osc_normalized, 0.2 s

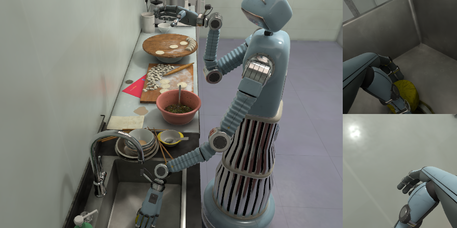R 517 1 1360, 53 82 -19, 84 -50 19, 108, tips 16 23 126, 25 155 127, 7 155 127, -11 156 122, -28 156 103. L 393 619 650, 28 -7 -96, 13 -99 11, 84, tips 16 -39 127, 25 -138 127, 6 -139 127, -11 -139 122, -27 -142 106. Camera 1 1304 1841, 28 -75 -60, -94 -35 0

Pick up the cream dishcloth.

[0.000, 0.000, 0.000, 0.000, 0.000, 0.000, -1.00, 0.000, 0.000, 0.000, 0.000, 0.000, 0.000, 0.000, 0.000, 0.000, 0.000, 0.000, 0.000, 0.000, 0.000, 0.000, 0.000, 0.000, 0.000, 0.000, 0.000, 0.000, -0.52, 0.000, 0.000, 0.000, 0.000, 0.000, 0.000, 0.000, 0.000, 0.000, 0.000, 0.000, 0.000, 0.000, 0.000, 0.000]
